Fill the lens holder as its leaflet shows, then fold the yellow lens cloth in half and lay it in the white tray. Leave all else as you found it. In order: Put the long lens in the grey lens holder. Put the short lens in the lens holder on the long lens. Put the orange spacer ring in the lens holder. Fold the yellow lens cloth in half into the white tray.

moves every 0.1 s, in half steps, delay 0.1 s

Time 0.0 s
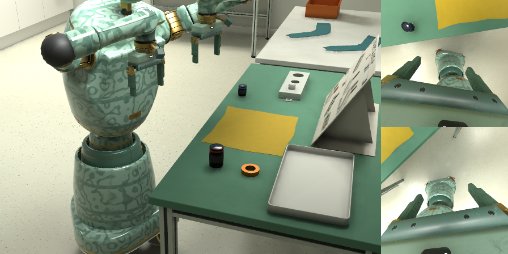C526 R465651617500600500434500425110e412602570 L515645677500600500434500425110e551597739

hold
R499498501 L499500501 B501499501
B503497502
R500500500 B505494504
B507490506
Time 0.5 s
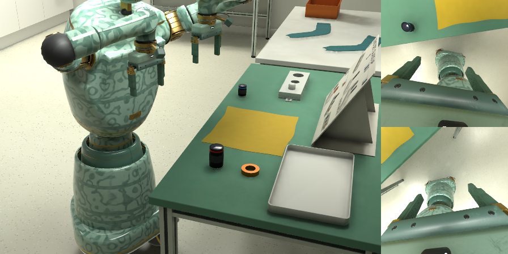C526 R466651617500600500434500425110e412602569 L515645676500600500434500424110e551597739

B510487508
L499498499 B513484510
B515482512
B517479513
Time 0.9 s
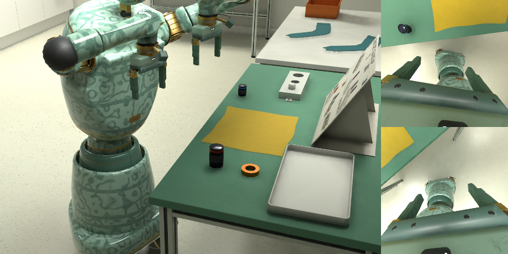C526 R468651610500600500436500423110e415602562 L515645671500600500437500423110e549597735

B519477514
B520475516
B521473517
B523472518
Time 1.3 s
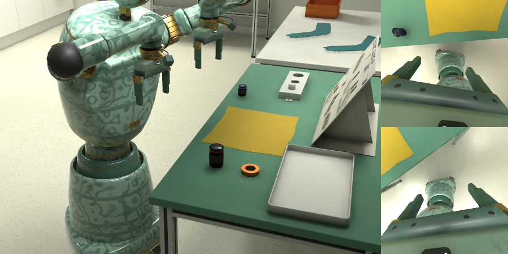C526 R472651599500600500440500420110e421602550 L517645662500600500440500420110e548597728

B524472519
B524471519
B524471519
B524471519
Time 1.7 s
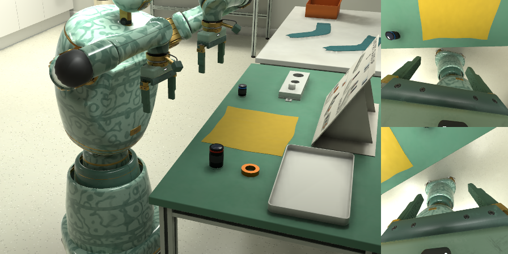C526 R478651586500600500444500417110e430602534 L519645652500600500445500417110e546597719

B523471518
B522472517
B521474517
B520475516
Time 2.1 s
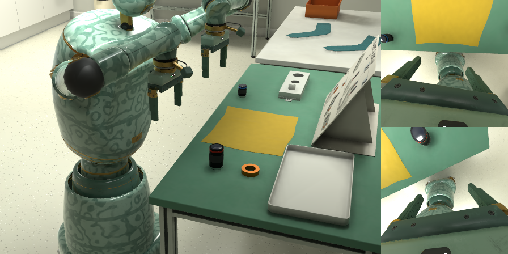C526 R484651574500600500449500414110e439602519 L521645641500600500449500414110e545597710

B519477515
B517479513
B515482511
B513484510
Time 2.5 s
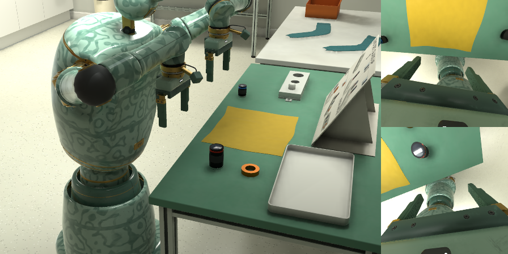C526 R489652564500600500453500412110e447602507 L524645633500600500453500412110e544597703

B510487508
B507491506
B505494504
hold
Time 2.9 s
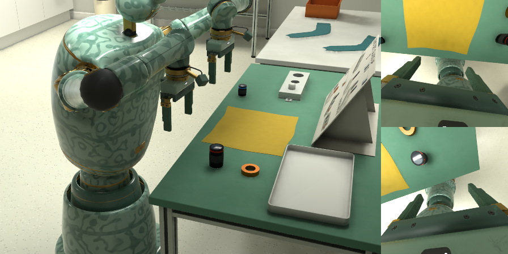C526 R492651559500600500455500411110e452602501 L525645629500600500455500411110e544597699

hold
hold
hold
hold
R493500484500506500500 L498506480499498499460
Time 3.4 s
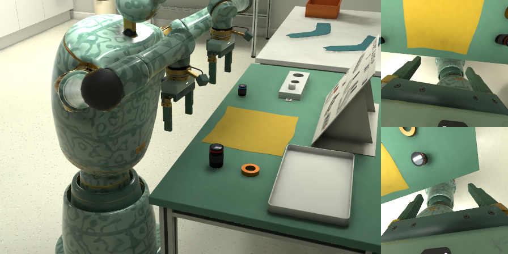C526 R492651559500600500455500411110e453602500 L525645629500600500455500410110e544597698

R488498467500514500500 L495512457499498496460
R483498450500520500500 L493518432499498493470
R480500439500524500500 L492524414495496491500
R479500434500526500500 L490530405493494490500
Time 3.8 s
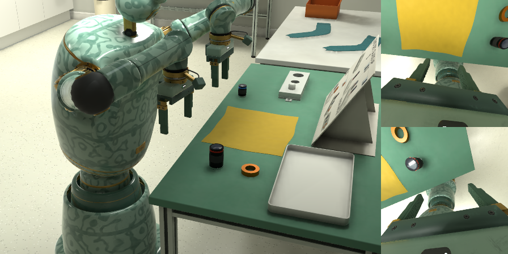C526 R490651553500600500447500415110e446603497 L525647620503600499457501410068e546596689

R479498434500528500500 L490530402493494490500
R479498434499528499500 L491530401493494490500e501512397
R479498434499526499500 L491528401493496490500
R479498434499526501500 L490528399493496490500
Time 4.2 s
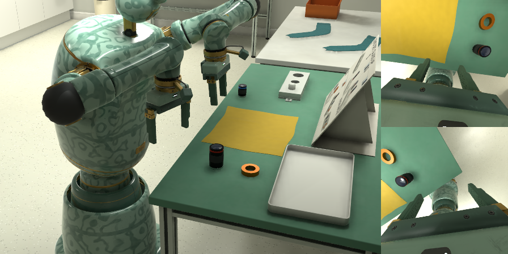C526 R486651538500600500430501428110e432607492 L523654599511599496461501408068e547596667

R479498434499528501500 L490530399495494489500
R479498434499528499500 L491528404495494489500
R480498439499524499500 L492526411495496491500e474524417
R483498450499520501500 L495524425495496491500e480530436
